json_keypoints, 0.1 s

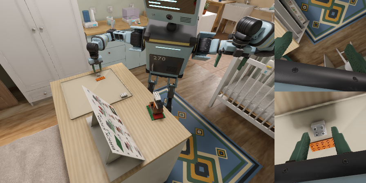R 189 -571 904, 0 0 -100, -71 70 1, 46. L 338 340 1185, 0 0 -100, 0 100 0, 110. Base. Camera 1100 17 1583, -72 -18 -67, -25 97 2
{"right": {"points": [189.2, -571.9, 1023.5, 212.3, -594.3, 903.4, 165.6, -548.4, 903.7]}, "left": {"points": [338.2, 339.9, 1305.3, 338.3, 404.6, 1185.2, 338.3, 274.6, 1185.5]}, "base": [0.0, 0.0, 0.000]}

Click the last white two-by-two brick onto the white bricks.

{"right": {"points": [191.4, -571.2, 1020.2, 214.6, -593.7, 900.1, 167.7, -547.9, 900.4]}, "left": {"points": [338.3, 339.9, 1305.4, 338.4, 404.7, 1185.3, 338.4, 274.7, 1185.6]}}
